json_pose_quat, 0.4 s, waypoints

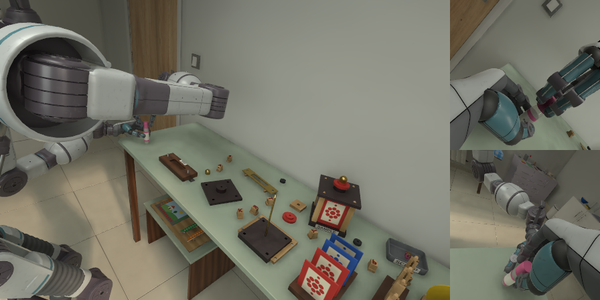R 637 178 121, 0 0 -100, -58 81 0, 20, tips 21 35 154, 35 74 155, 9 76 154. L 637 188 56, 16 -97 -17, -99 -17 1, 20, tips 22 -37 153, 33 -78 154, 10 -78 154. Base. Camera -213 -753 649, 78 41 -47, 51 -86 10
{"right": {"position": [0.637, 0.178, 0.121], "rotation": [0.001, 0.306, -0.952, -0.001], "gripper": 0.020, "thumb": [0.021, 0.035, 0.154], "index": [0.035, 0.074, 0.155], "middle": [0.009, 0.076, 0.154]}, "left": {"position": [0.637, 0.188, 0.056], "rotation": [0.417, 0.587, -0.493, 0.489], "gripper": 0.020, "thumb": [0.022, -0.037, 0.153], "index": [0.033, -0.078, 0.154], "middle": [0.010, -0.078, 0.154]}, "base": [0.000, 0.000, 0.000]}

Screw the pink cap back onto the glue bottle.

{"right": {"position": [0.639, 0.177, 0.121], "rotation": [0.001, 0.409, -0.913, -0.001], "gripper": 0.036, "thumb": [0.021, 0.027, 0.154], "index": [0.035, 0.087, 0.155], "middle": [0.009, 0.087, 0.154]}, "left": {"position": [0.638, 0.189, 0.055], "rotation": [0.416, 0.588, -0.491, 0.490], "gripper": 0.006, "thumb": [0.024, -0.062, 0.145], "index": [0.031, -0.063, 0.149], "middle": [0.008, -0.066, 0.150]}}
